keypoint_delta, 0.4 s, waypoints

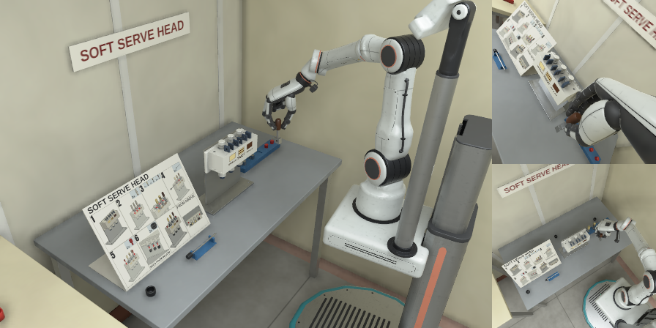R 143 827 1608, 0 100 2, -99 0 14, 13, tips 22 50 176, 35 84 178, 9 84 177, -14 61 80, -31 59 72. Base. Camera 1128, 1 53 85, 100 -1 0

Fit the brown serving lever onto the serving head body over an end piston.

R470470421487500499513500497t501521493i497488496m500491496r500500500l501500500 B500500500
